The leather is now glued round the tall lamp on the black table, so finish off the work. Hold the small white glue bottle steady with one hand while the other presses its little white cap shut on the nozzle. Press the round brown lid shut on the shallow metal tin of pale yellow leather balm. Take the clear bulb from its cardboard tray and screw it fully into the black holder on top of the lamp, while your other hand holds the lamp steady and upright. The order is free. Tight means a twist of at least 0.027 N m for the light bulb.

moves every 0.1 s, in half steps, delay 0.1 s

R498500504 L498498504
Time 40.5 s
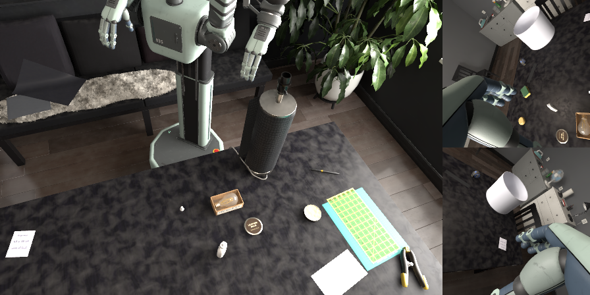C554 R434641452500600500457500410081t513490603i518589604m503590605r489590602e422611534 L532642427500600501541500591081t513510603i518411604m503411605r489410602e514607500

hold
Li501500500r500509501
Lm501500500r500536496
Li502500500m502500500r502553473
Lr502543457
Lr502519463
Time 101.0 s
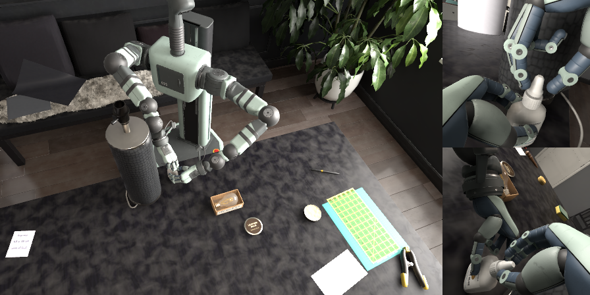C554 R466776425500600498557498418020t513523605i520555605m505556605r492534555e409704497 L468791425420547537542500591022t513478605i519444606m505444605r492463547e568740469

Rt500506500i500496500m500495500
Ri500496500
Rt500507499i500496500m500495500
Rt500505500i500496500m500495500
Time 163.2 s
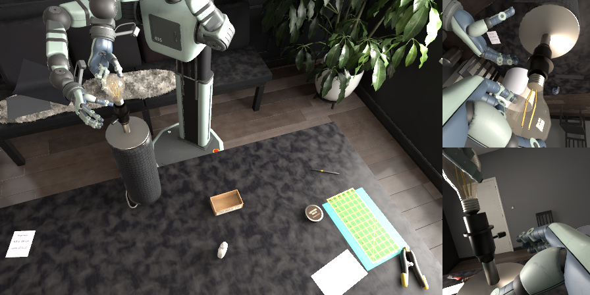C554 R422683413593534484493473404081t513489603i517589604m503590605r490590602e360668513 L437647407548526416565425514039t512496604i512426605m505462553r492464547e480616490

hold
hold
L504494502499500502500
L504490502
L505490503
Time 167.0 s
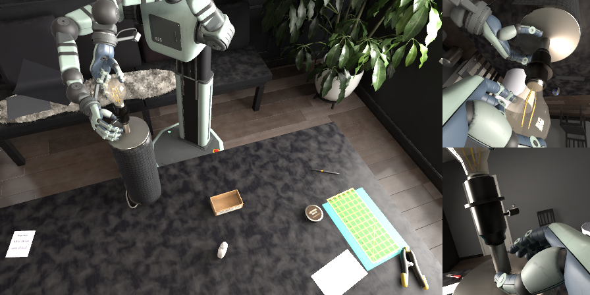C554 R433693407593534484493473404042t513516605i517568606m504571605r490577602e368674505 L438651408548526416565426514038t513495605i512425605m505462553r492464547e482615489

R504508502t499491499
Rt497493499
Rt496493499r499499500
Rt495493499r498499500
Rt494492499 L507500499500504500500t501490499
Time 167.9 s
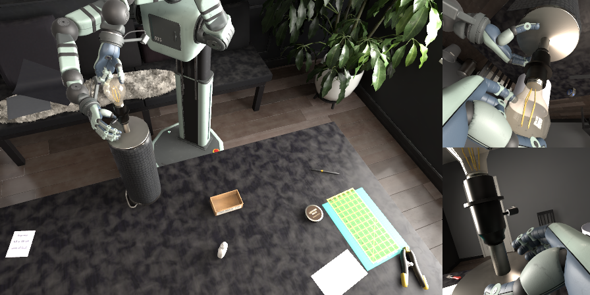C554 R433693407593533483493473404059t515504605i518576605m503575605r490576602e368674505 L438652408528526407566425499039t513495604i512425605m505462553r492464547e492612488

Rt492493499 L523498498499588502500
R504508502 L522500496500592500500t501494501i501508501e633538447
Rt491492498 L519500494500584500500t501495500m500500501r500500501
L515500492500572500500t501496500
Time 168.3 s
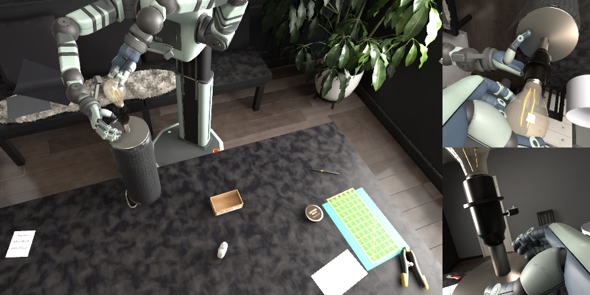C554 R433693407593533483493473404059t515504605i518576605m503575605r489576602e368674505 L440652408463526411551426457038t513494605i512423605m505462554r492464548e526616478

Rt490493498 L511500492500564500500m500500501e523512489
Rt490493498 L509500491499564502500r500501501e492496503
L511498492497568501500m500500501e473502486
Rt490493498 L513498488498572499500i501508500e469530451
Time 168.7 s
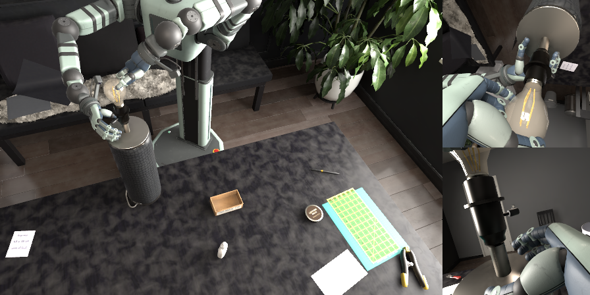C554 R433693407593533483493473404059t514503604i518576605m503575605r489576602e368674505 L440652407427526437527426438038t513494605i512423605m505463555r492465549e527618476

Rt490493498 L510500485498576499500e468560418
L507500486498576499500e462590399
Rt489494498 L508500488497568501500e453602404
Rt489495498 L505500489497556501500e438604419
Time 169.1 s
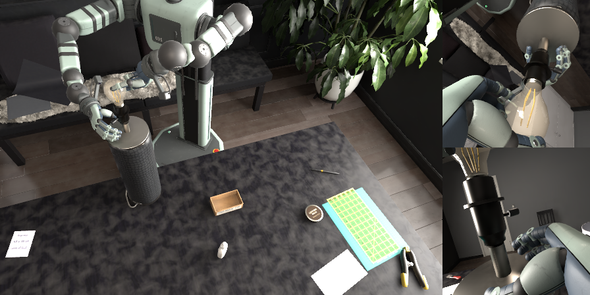C554 R433693407593533484493473404061t514502604i518576605m503575605r489576602e368674505 L441652406405526482492426433038t513494605i512423605m505462555r492465549e520633459

Rt490495499r501500500 L505500491497542501500e425594439
Rt496504501i500497500m500498500 L504502497499524502500t499497500e446560465
Rt498512501i500493500m500497500
Rt498515500i500492500m500496500
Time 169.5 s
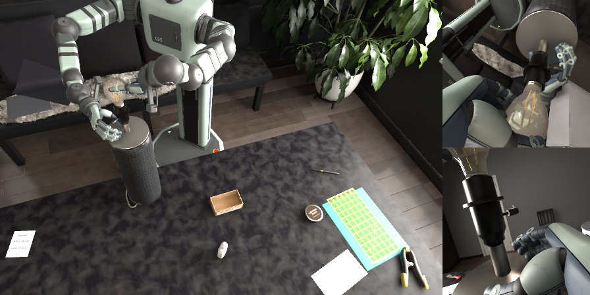C554 R433693407593534484493473404055t515505605i518572605m503574605r490577602e368674505 L441652405403526501479426436037t513493605i512424605m505462555r492465549e511645451

R503506504499500502500t498510499i500496500m500498500
Rt498501499i500501500m500501500 L501500503
Rt499495500i500504500 Li501507501
Rt499493500i500504500m500502500 Lt500498500i501505501
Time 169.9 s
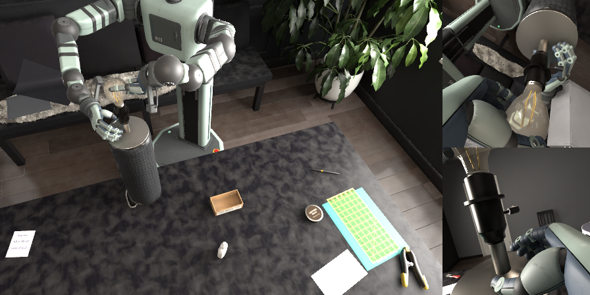C554 R433694407593534483493473404045t514514604i518570605m504573605r491577602e368674505 L441652405403526501479426436037t513493605i512424605m505462555r492465549e511645451

Rt499493500i500503500 L503498504t500499500i500501500
Rt498493500i500502500m500501500 L505498503t500501500i500500499
Ri500502500m500501500 L507498504i500499500
Rt498494500 L506496505498494499500t500502500i500499500
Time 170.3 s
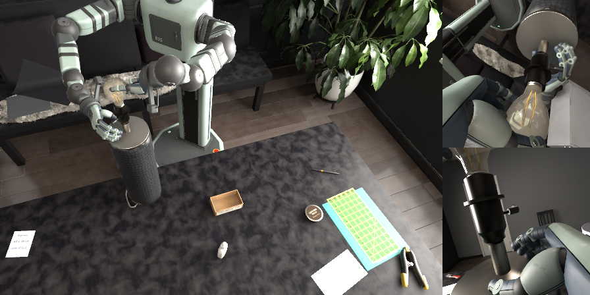C554 R433694407593534483493472404050t515511605i518573606m503574605r491576602e368674505 L442652405403526501480426436038t513493605i512423604m505462555r492465549e511645451

L501496512498480499500t500502500i500499500
L497496519498466499500t500506500i500497500m500501503r500501503e533454528
L495498522500460500500t500506500m500500504r500501504
L494500524500458500500t500505500m500500505r500501505
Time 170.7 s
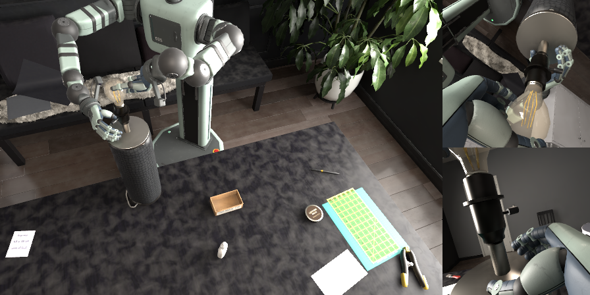C554 R433694407593534483493473404052t515509605i518574606m503575605r491576602e368674505 L442651406405526481493425434045t513499605i512420605m505463558r492466551e518635457

L494500520503458499500i501500501m500500504
L496500516502458501500r500500502
Rm500501500 L496502512500456500500m500500502r500500501e464432578
L496500512498454499500r500500501e449440582
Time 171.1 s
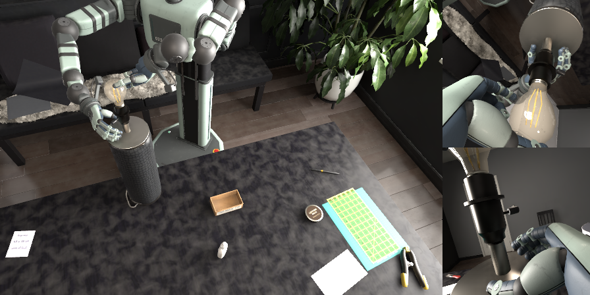C554 R433694407593534484493473404053t515509605i518574606m503575605r491576602e368674505 L441651408416526453514426434047t513501605i513419606m505463562r492466555e514617474

L489500517501436498500e429440608
Rt497496500 L481500519500414500500
L480500517500410500500
L480502508500420500500e396500597
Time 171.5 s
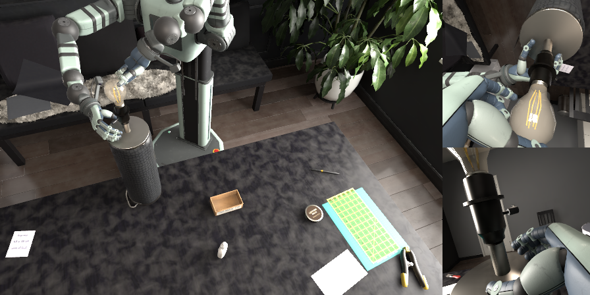C554 R433694407593534484493473404054t516508605i518574606m503575605r490577602e368674505 L440651410453526416546426451047t513501605i513420606m505463562r492466555e497606500

L485504499500448500500e418512555
Le456510520
L503500499500496500500
R504506500
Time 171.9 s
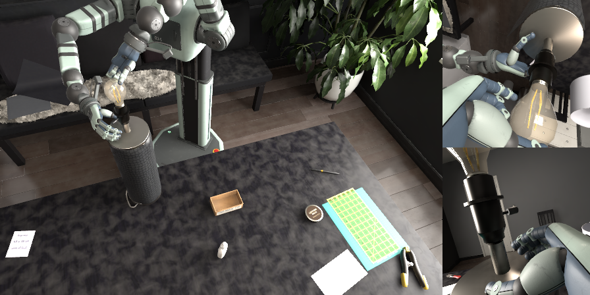C554 R433694407593534484493473404056t516506605i518574606m503575605r491576602e368674505 L439652409474526407556425464047t513501605i513420606m505463562r492466555e486608508

hold
L502500501t500496500i500503500
L504500497502502501500i500504500
Lt500496500
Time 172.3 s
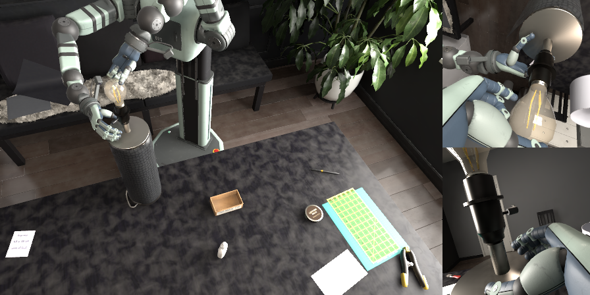C554 R433694407593534484493473404056t516506605i518574606m503575605r491576602e368674505 L439651409473526407556426463044t513499605i513422606m505463562r492466555e487608508

Lt500502500i500503500
L503500499i500503500
L501500498500502500500t500502500i500503500
L505500498500524500500i500503500
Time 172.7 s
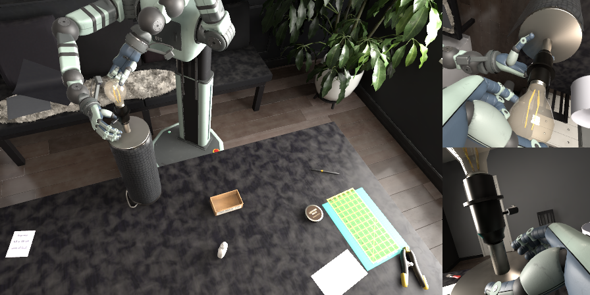C554 R433694407593534484493473404056t516506605i518574606m503575605r491576602e368674505 L439652409473526407556426462044t513501605i513426606m505463562r492466555e487608507

L513500497500554500500i500504500
L520500492500580500500
L520500488499594502500i500504500
L518500487499580502500t500498500i500501500
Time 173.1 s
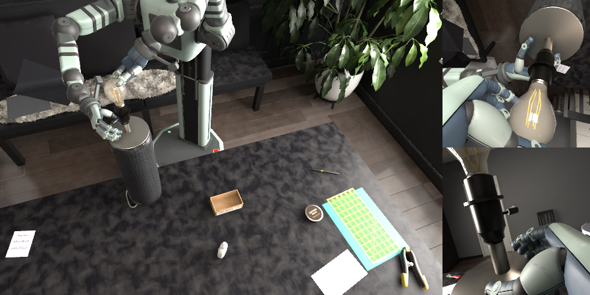C554 R433694407593534483493473404055t516507605i518574606m503575605r491577602e368674505 L440652409437527427535426443043t513501605i513429606m505463562r492466555e497608494

L514500489500556500500t500494501i500505500m500500498r500500499e559560393
L505498496498542499500m500500497r500500497e548560415
L501498498497538501500
L503498495499536502500t500496500m500500497r500500498
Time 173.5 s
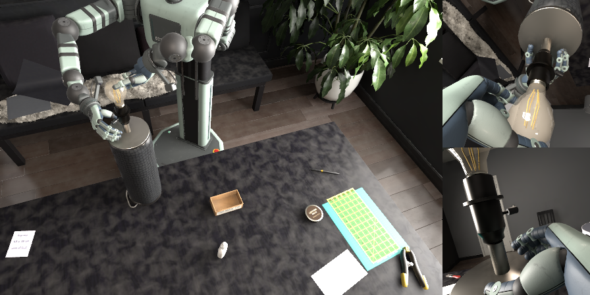C554 R433694407593534484493473404056t516506605i518574606m503575605r491576602e368674505 L441652408413526459509426434041t513499605i512428606m505463560r492466553e511619471

L502500492500536500500t499496500r500500498e515594418
L503500490500534500500m500500497e505594428
L504498493500532500500r500499498e490584445
L501498494500532500500
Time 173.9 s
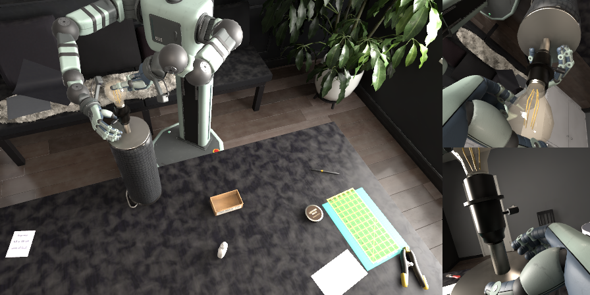C554 R433694407593534483493473404056t516507605i518574606m503575605r491577602e368674505 L442652406405526485490426434040t513498605i512428605m505463557r492466551e515640453

L499498497500532500500t500498500m500500499
L497500501501524503500r500499499
hold
L495498504500502500500i501507500
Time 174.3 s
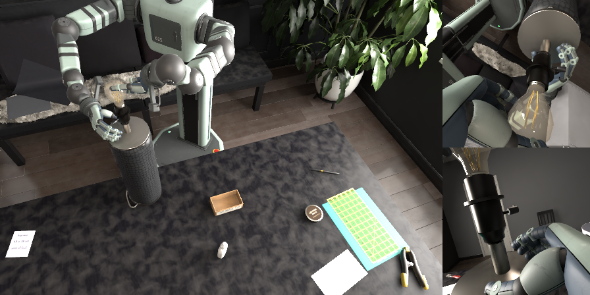C554 R433694407593534484493473404055t516507605i518574606m503575605r491577602e368674505 L442652406403525501480426436039t513497605i512428606m505463556r492465550e510647450

hold
hold
Lt500495501i501509500
Lt501476498i503526495m500500501r500501501
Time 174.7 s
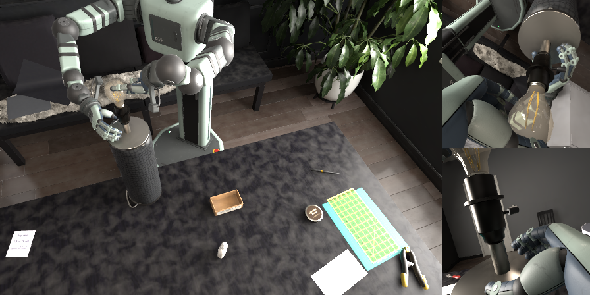C554 R433694407593534483493473404055t516507605i518574606m503575605r491577602e368674505 L442652406403526501479426436039t513497605i512428605m505463556r492465549e510647450

Lt504455489i506545484e503492504
Lt503458490i505542486m500500499r500500499
L495498506t500487500i501514499m500500499r500499499e503490504
L496498507t499503500i500498500
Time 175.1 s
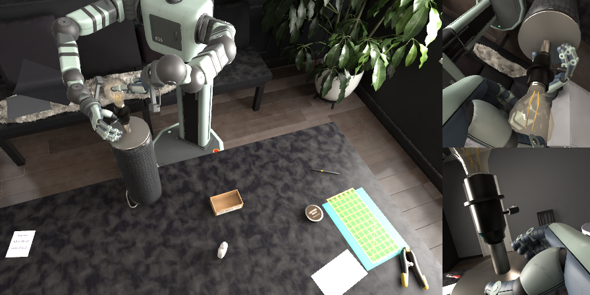C554 R433694407593534483493473404055t516507605i518574606m503575605r491577602e368674505 L443652406403526501480426436035t513494605i513430605m505463555r492465549e512645450

L499496506
L501496507498498499500t500503500i500498500
L497496510498484499500
L494496515498468499500t500504500i500497500
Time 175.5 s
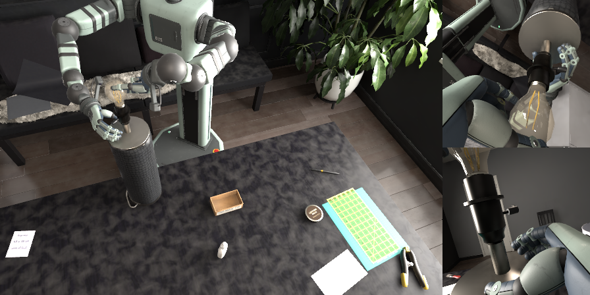C554 R433694407593534484493473404056t516506605i518574606m503575605r491576602e368674505 L443652406404526497482425436040t513497605i512426605m505463555r492464549e514643452

L494498520500460500500t500502500
L494500521502460501500
L493500519502458501500i500497500m500500502r500501502
L494500515500454500500i500496500m500500504r500501504
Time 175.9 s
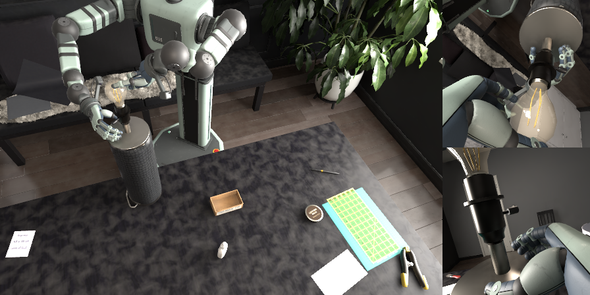C554 R433694407593534484493473404056t516506605i518574606m503575605r491576602e368674505 L442651408409526469502426433044t513499605i512423605m505463556r492465550e517625465

L495500513500452500500t500501499m500500505r500501504
L494500512500450500500m500500504r500501504e454440586
L488500514501432498500t500502499m500500503e430442610
L481500515501412498500
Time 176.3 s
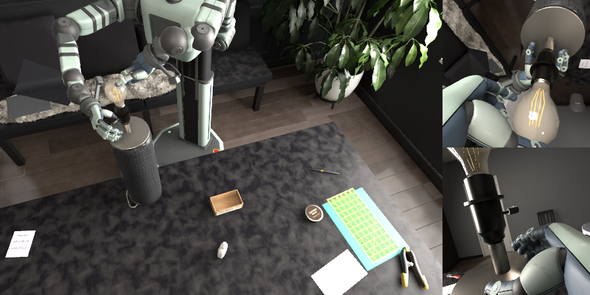C554 R433694407593534484493473404056t516506605i518574606m503575605r491577602e368674505 L441651409423526441523426437046t513500605i512420605m505463561r492466554e511613480

L480502512500410500500r500500501
L481504506500422500500e393502596
L487504500500452500500e416512554
L495502497500480500500
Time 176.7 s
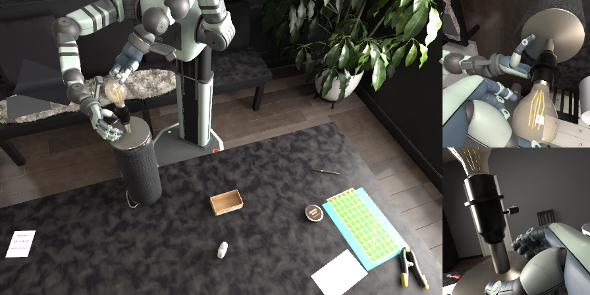C554 R433694407593534484493473404055t516507605i518574606m503575605r490577602e368674505 L439651410470526408554425461047t513501604i512420605m505463562r492466555e491607505

hold
hold
L507500499500502500500t500498500i501501500
L508502497t500494500i501505500
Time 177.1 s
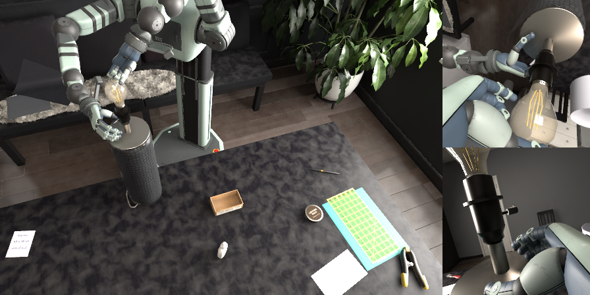C554 R433694407593534484493473404056t516506605i518574606m503575605r491576602e368674505 L439652409473526407556426463047t513501604i512420605m505463562r492466555e487608508

L506502496i500505500
Lt500495500i500505500
L500500500t500500501i500505500
L500500500500506500500t500501500i500505500
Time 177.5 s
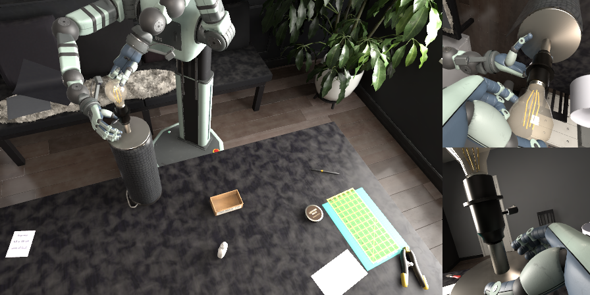C554 R433694407593534484493473404056t516506605i518574606m503575605r491577602e368674505 L440652409473526407556426463040t513498604i513426605m505463562r492466555e487608507

L505500498500530500500t500497500i500502500
L513500496500560500500t500491500i500504500m500500499r500500498
L518500491502584501500m500500497
L518500487500594500500t499491500i500505500r500500497
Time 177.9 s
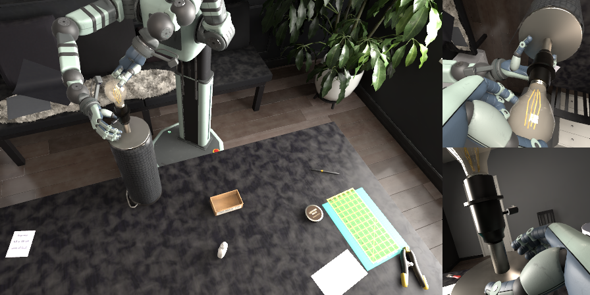C554 R433694407593534484493473404056t516506605i518574606m503575605r491577602e368674505 L440652409448526419543426449039t514498604i513428605m505463561r492466554e494607499

L514502489500578500500t498492500m500500497
L508502493498552499500m500500497r500500498e553558401
L501500498498538499500r500500498e543558421
L500498500500536500500t500493500m500500498
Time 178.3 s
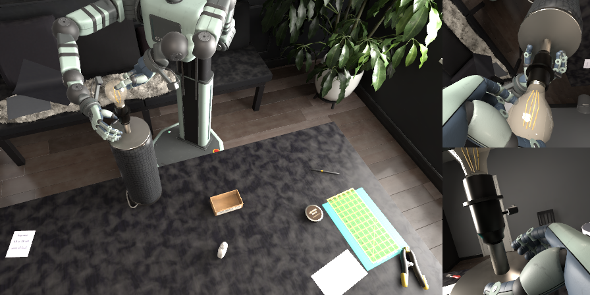C554 R433694407593534484493473404056t516506605i518574606m503575605r491576602e368674505 L442652407414526457511426434039t513497604i512428605m505463557r492466551e512620471

L501500498500536500500
L501500494500534500500r500499499e513590421
L501500494500534500500
L500498496500534500500
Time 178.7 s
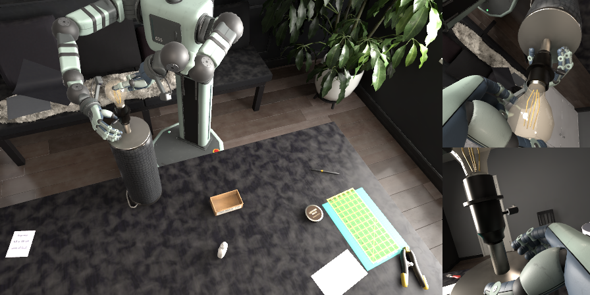C554 R433694407593534484493473404056t516506605i518574606m503575605r491576602e368674505 L442652407406526480493426433039t513497604i512428605m505463556r492465550e515637455

L500500496499532502500
L499500497499532502500
L500500500500522500500
hold
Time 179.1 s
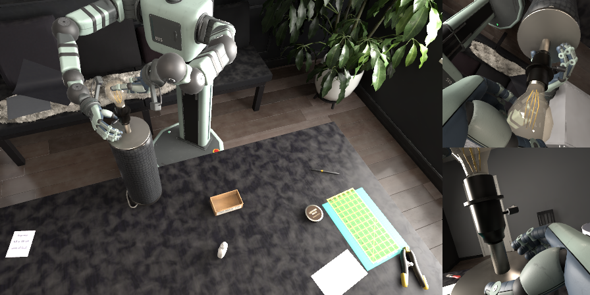C554 R433694407593534484493473404056t516506605i518574606m503575605r491577602e368674505 L442652406403526501480426436038t512496604i512427605m505463556r492465550e510647450

hold
hold
L502498505t500496500i501503500
L504498505t500499500i500501500
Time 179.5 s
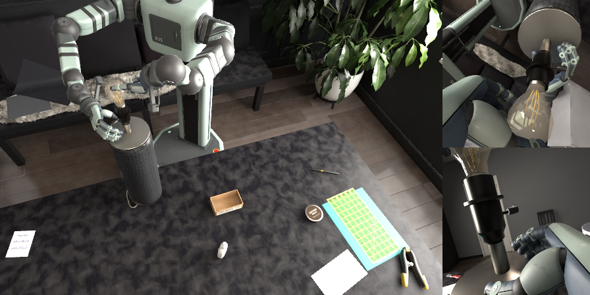C554 R433694407593534484493473404056t516506605i518574606m503575605r491577602e368674505 L442652406403526501479426436038t512496604i512427605m505463556r492465550e510647450

L507498504t500501500i500499500
L507498504
L504498506498488499500t500501500i500498500
L499498511498476499500t500503500i500496500m500500502r500500501
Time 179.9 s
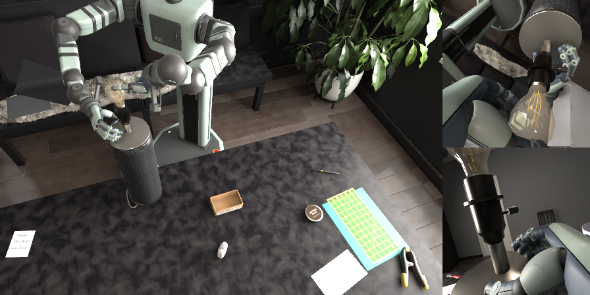C554 R433694407593534484493473404056t516506605i518574606m503575605r491577602e368674505 L443652406403526501480426436040t513497604i512427605m505463556r492465550e511647450

L499498515497470501500t500505500i500493500m500500504r500501503e517472515
L497498514499470502500t500504500m500500505r500501504e503470517
L494500515500472500500t500502500i501498500r500501504e486460522
L494502517501476498500m500500502e480444535
